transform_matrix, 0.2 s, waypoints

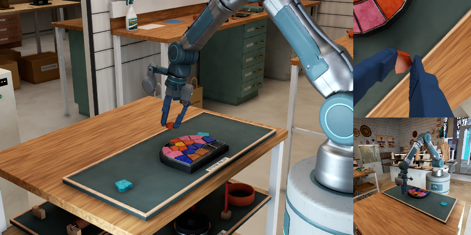R 609 -285 954, 25 1 -97, 96 10 25, 27. Base. Camera 134 1070 1516, 29 -89 -35, -95 -30 -1
matrix: -0.104 0.964 0.245 0.609 0.994 0.104 0.012 -0.285 -0.014 0.245 -0.969 0.954; gripper: 0.027
base: 0.000 0.000 0.000

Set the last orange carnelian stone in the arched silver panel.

matrix: -0.559 0.803 0.207 0.599 0.829 0.542 0.135 -0.266 -0.004 0.247 -0.969 0.954; gripper: 0.016
